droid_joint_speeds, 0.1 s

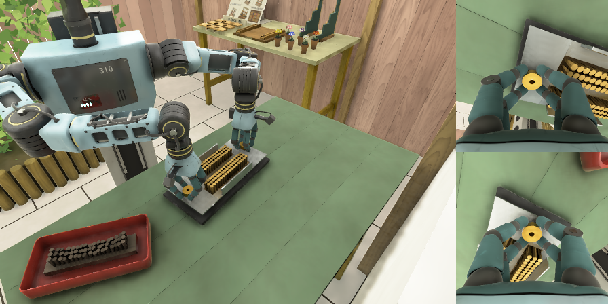R joints 86 -18 -85 57 83 -93 -161, 432 163 56, 0 0 -100, -56 -83 0, 11, tips 19 -13 131, 19 14 131, -19 15 131, -19 -13 131. L joints -39 69 45 134 81 -104 164, 311 385 57, 0 0 -100, 71 -71 0, 12, tips 18 14 131, 19 -14 131, -19 -13 131, -19 14 131. Torso joints 643. Base. Camera 916 107 582, -72 26 -64, 36 93 -3

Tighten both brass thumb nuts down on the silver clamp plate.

[-0.04, 0.03, 0.05, 0.05, -0.06, -0.04, 1.92, 1.00, 0.000, 0.051, -0.025, 0.000, -0.081, -0.036, 0.000, -0.078, -0.036, 0.000, 0.075, -0.035, -0.07, 0.02, 0.06, 0.01, 0.01, 0.03, -1.90, 1.00, 0.000, -0.047, -0.018, 0.000, 0.066, -0.036, 0.000, 0.061, -0.032, 0.000, -0.066, -0.036, -0.001, 0.000, 0.000, 0.00]
